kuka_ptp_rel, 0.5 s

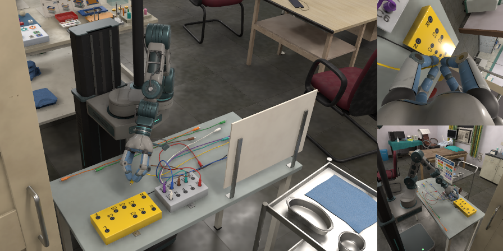R joints -51 96 13 131 6 -9 50, 480 -233 130, 43 -58 -69, -25 -81 52, 11, tips 0 -17 157, 14 0 155, 0 13 155, -18 0 156. Torso joints 579. Base. Camera 1520 -892 1289, -60 53 -60, 63 77 5

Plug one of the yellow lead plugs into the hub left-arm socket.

PTP_REL {A1 -3.68, A2 13.24, A3 11.65, A4 2.40, A5 -21.01, A6 -14.81, A7 -24.62}
GRIP(0.0)
SET_index({index_x -1.2, index_y 0.0, index_z -0.6})
SET_middle({middle_x 0.0, middle_y -1.2, middle_z -0.7})
SET_ring({ring_x 0.3, ring_y 0.0, ring_z 0.9})
